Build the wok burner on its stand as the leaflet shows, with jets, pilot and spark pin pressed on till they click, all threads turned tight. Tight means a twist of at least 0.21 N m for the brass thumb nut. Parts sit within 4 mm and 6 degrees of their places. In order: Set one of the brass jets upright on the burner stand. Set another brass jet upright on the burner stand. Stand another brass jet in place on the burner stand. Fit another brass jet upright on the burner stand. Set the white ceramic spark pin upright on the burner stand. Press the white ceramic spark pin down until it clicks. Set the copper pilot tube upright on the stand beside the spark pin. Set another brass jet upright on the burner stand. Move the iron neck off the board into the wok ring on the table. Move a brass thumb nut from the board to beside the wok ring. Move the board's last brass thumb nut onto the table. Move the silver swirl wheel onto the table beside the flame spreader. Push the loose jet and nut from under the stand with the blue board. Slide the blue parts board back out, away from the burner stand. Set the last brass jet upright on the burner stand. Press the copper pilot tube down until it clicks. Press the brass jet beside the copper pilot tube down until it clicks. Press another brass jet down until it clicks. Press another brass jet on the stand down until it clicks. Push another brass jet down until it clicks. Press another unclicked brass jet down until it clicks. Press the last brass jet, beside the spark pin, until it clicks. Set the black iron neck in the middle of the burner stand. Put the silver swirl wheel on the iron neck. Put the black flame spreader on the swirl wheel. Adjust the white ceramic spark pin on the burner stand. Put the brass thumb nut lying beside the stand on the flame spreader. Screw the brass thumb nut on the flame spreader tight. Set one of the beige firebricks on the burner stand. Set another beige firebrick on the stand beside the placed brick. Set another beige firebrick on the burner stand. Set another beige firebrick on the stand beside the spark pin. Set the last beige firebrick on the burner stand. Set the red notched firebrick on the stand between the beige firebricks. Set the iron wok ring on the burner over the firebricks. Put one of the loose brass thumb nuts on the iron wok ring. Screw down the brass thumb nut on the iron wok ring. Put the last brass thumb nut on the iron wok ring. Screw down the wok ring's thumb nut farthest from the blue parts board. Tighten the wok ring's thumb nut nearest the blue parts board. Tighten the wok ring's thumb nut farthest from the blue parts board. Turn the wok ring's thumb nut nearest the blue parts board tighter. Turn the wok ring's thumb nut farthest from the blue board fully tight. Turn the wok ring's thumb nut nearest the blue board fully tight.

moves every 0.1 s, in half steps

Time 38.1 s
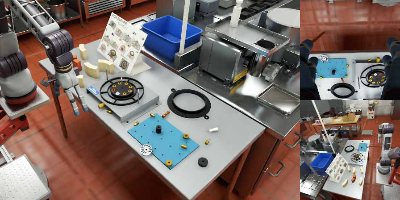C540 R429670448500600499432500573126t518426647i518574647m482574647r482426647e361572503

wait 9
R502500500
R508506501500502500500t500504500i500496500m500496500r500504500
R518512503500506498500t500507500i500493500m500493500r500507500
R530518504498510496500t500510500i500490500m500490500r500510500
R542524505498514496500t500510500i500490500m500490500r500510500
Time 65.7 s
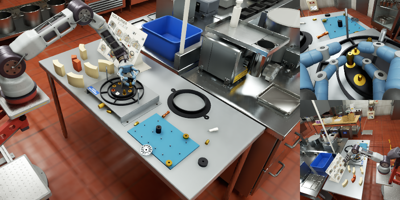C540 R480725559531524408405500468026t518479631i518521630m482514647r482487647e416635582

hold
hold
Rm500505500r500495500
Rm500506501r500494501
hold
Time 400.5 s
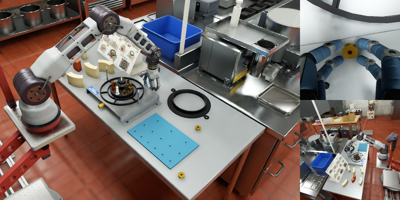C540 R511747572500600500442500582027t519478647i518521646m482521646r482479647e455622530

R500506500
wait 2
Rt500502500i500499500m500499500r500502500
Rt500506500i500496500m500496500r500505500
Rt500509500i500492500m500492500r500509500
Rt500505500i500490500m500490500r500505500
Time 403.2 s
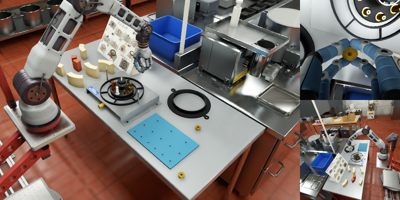C540 R495708565501600501409501541000t519493645i518507644m482507644r482493645e436594517

R421468465498424500500m500490495
R419486466498422500500
R419498466498422500500t500508497i500489495m500489495r500512495
R421500463500424500500
R428502467500430500500
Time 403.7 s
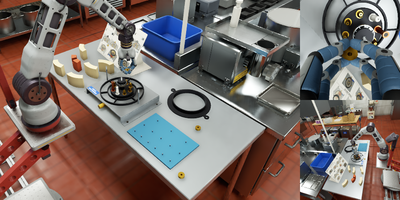C540 R474705556502600501404502472000t519494645i518507644m482506644r482494645e421582509

R438506472498440500500
R463516485498462500500t499503499i500493498m500494498r500507497
R483522493500484500500t499501500i500497499m500497500r500503499
R496518498500496502500t499500500i500498500m500498500
Rt499500500i500498500m500499500r500502500
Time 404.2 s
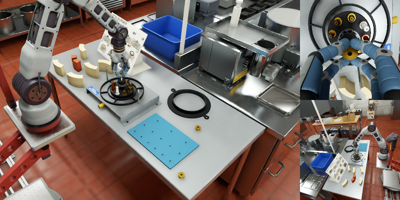C540 R467709552501600500414501450000t519493645i518508645m482507645r482493645e417580507

hold
Rt499500500i500498500r500502500
Rt499499500i500499500m500499500r500501500
R504506500m500500501r500500499
R506512502i500501500
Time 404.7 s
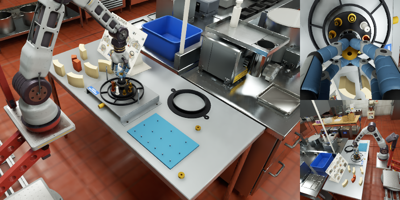C540 R467709552501600500413501450000t519492646i518507646m482507646r482492646e418580508

R504516502m500501500r500499500
R502516500t500499500
R500516500
R500516500
R500510500i500499500m500499500r500501500
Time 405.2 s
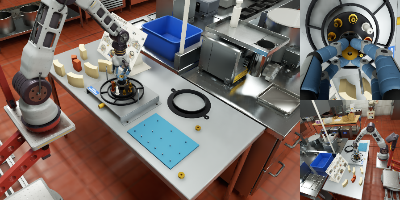C540 R468714553501600500413501450002t519491646i518508646m482508646r482491646e420582510

Rt499502500i500497499m500497499r500503499
Rr500504499
hold
R500500500i500498499m500498499r500502499
R500502500t500500499i500499500m500499500r500501500
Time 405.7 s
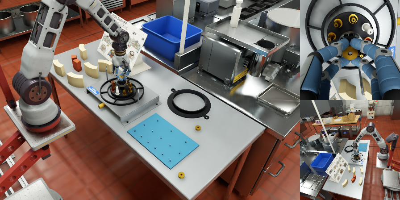C540 R468714553501600500413501450001t518492646i518508646m482508646r482492646e420582510

R500504500
R500504500
R500502500500508500500t500500501i500499500m500499500r500500499
R500500500500546502500
R500496500500588502500r500499500
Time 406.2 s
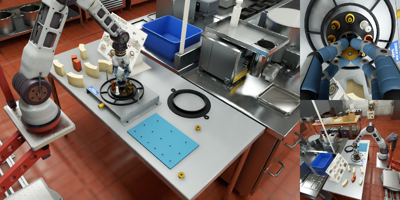C540 R468715553500600500404500471001t519491647i518508646m482509647r482492645e421582510

R500496500500608500500
R500498500500612500500m500499499
R500500500500614500500i500500499
R502500500500614500500
R500498500500614500500
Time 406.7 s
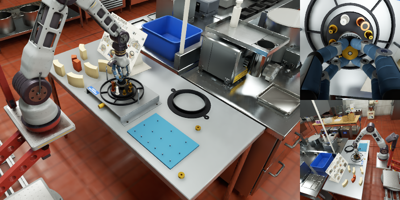C540 R468715552500600500426500568002t519491647i518509646m482510646r482491646e421582510

R500498500500614500500
R500500500500614500500
R500500500500614502500
R500500500500614502500
R500500500500612500500m500499500
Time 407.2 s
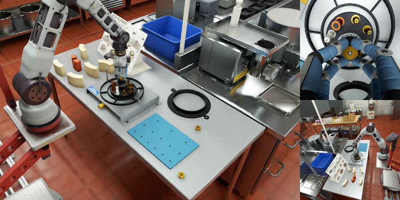C540 R468714552500600500522500598002t519491647i518509646m482509646r482491646e421582510

R500500500500612500500
R500500500500614500500
R500500500500614500500
R500500500500614500500
R500500500500614502500
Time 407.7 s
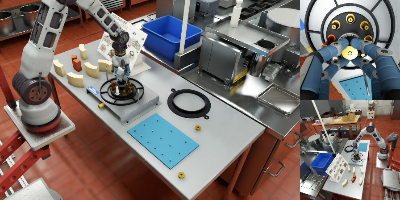C540 R468715552500600500595499530002t519491647i518509646m482509646r482491646e421582510

R500500500500614502500
R502500500500612500500
R500500500500612500500
R500500500500614500500
R500500500500614500500
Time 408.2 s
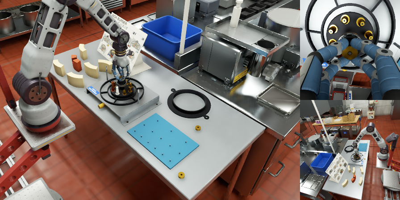C540 R468715552500600501574500433002t519491647i518509646m482509646r482491646e421582510

R500500500500614500500t500500499
R500500502500614500500
R500500502498614500500
R500500500500614500500
R500500500500614500500t500501500i500499500m500498499r500501500
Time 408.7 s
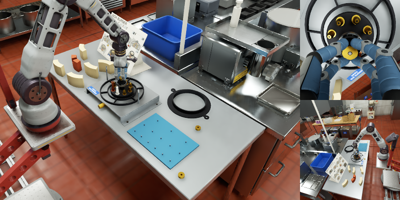C540 R468715553501600500489500401003t519490646i518509646m482510647r482491646e421582510

R500500500500606502500t500502499i500497499m500496498r500503499
R502500502500566502500t500503499
R502500500500524500500t500502499m500497499
Rt500501500i500498499m500498499r500501499
Ri500499500
R500500500500500500500m500499499r500501500
Rt500498500i500501500m500501500r500498500
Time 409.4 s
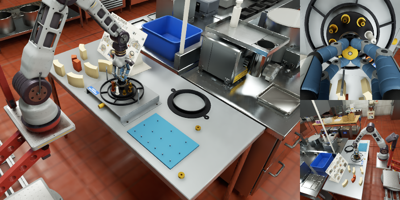C540 R468715553500600500442500418001t519492646i518509646m482509646r482492646e421582510

Rt500494501i500505501m500505501r500494501
Rt500492501i500508501m500507501r500492501
Ri500508501m500507501r500492501
Ri500506500m500505500r500493500
Ri500502500m500502500r500497500
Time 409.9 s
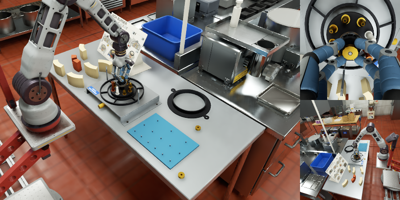C540 R468715553500600500442501418017t519484647i518517647m482517647r482483647e421582510

Rr500499500
Rr500501500
hold
R500500500500492500500
R500500500500454500500
R500498500500412500500
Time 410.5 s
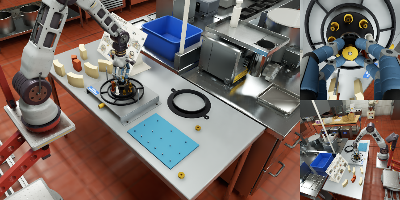C540 R468715553500600500462500407018t519483647i518517647m482517647r482483646e421582510

R500498500500390500500
R500500500500386500500
R500500500500386500500
R500500500502386500500
R500500500502386500500
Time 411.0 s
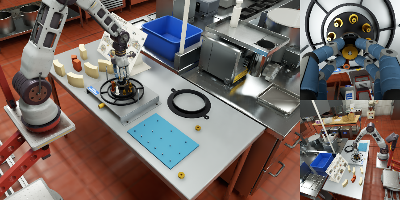C540 R468714553500600500561500421018t519483647i518517647m482517647r482483646e421582510

R500500500500386500500
R500500500500386498500
R500500500502386500500
R500500500500386500500
R500500500500386500500
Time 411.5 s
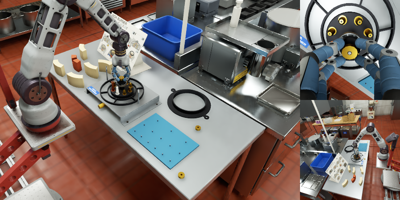C540 R468714552500600500600500504018t519483647i518517647m482517647r482483646e421582510

R500500500500386500500
R500500500500386500500
R500500500500386500500
R500500500500386500500
R500500500500386500500
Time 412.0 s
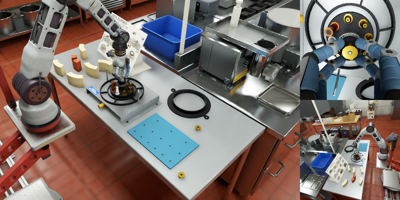C540 R468714552500600500537500593018t519483647i518517647m482517647r482483646e421582510

R500500500500386500500
R500500500500386500500
R500500500502386500500
R500500500502386500500
R500500500500386500500
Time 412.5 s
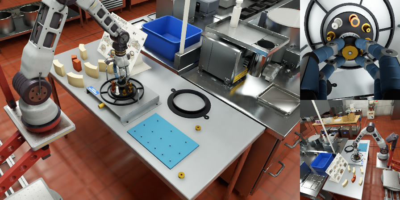C540 R468714553500600501438499578018t519483647i518517647m482517647r482483646e421582510

R500500500500386500500
R500500500500386498500
R500500500500386498500
R500500500500392500500
R500500500500432500500
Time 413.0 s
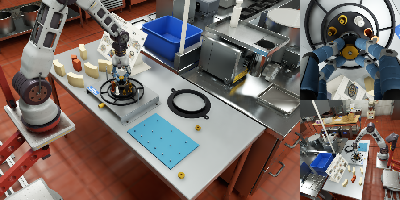C540 R468714552500600500401500490018t519483647i518517647m482517647r482483646e421582510

R500500500500474500500
hold
hold
Rt500503500i500498500m500498500r500501500
Rt500506500i500495500m500494500r500505500
Ri500495500
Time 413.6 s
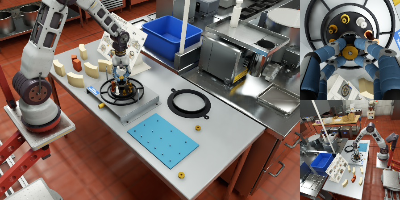C540 R468714553500600500401500485011t519487647i518515647m482514647r482485647e421582510

Ri500495500m500495500r500505500
Rt500503499i500497499m500497499r500502499
Rt500506497i500491496m500492496r500508497
Rt499500500i500498500m500499500r500502500
hold
R500500500500508500500t500501499i500497499m500497499r500502499
R500502500500548500500t500507497i500490496m500490496r500509496
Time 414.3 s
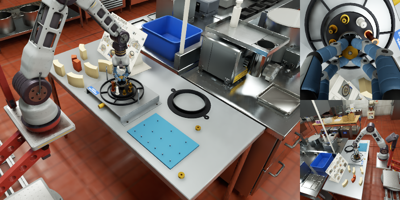C540 R468714553500600500401500487004t518490646i518510646m482510646r482490646e421582510

R500502500498590500500i500489495m500489495r500510496
R500500500498610500500t500507498i500491496r500508497
R500500500500614500500t500504499i500493497m500493497r500506498
R500500500500614500500t500502499i500496498m500495498r500503499
R500500500500614500500t499501499i500497499m500497499r500502499
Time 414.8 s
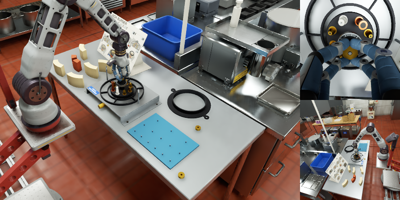C540 R468715553500600500432500573000t519493646i518507645m482508645r482493645e421582510

R500500500500616500500t499500500i500498500r500501500
R500500500500616500500i500499500m500499500r500501500
R500500500500614500500r500500501
R500500500500614500500i500500499
R500502500500616500500t500501500m500499500r500499500
